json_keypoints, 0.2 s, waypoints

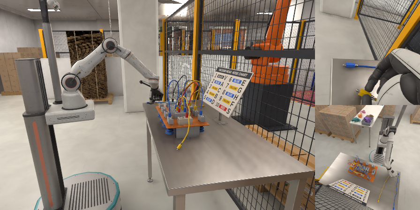R 684 183 902, -17 18 -97, 67 74 2, 0, tips 25 50 154, 26 79 157, 9 62 99, -14 58 88, -30 57 79. Base. Camera 205 -1385 1368, 31 91 -28, 95 -32 -1
{"arm": {"points": [704.4, 161.6, 1018.6, 677.3, 175.5, 902.2, 690.6, 190.4, 902.5], "thumb": [24.6, 50.2, 154.4], "index": [26.2, 78.9, 156.7], "middle": [8.8, 61.8, 98.7], "ring": [-13.8, 58.0, 87.8], "little": [-30.4, 56.8, 79.3]}, "base": [0.0, 0.0, 0.000]}

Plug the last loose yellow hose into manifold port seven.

{"arm": {"points": [646.9, 176.0, 1105.3, 647.8, 178.6, 984.9, 659.2, 194.8, 987.0], "thumb": [25.5, 58.1, 151.4], "index": [27.9, 70.5, 153.1], "middle": [8.8, 62.8, 95.7], "ring": [-14.8, 59.0, 84.8], "little": [-29.8, 56.8, 78.5]}, "base": [-0.5, 0.1, 0.000]}
